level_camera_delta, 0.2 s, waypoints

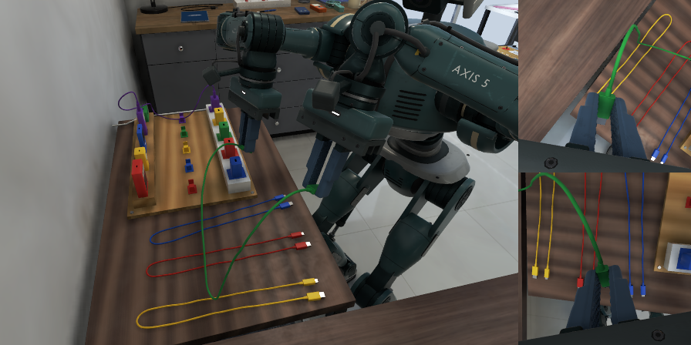R -24 373 565, -15 98 -15, -53 5 85, 11. L 83 309 365, -27 94 -22, -63 0 78, 15. Base. Camera 614, 0 62 79, 100 0 0

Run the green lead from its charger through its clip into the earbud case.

R470466523494494512489 L500500500500500500485 B500501500
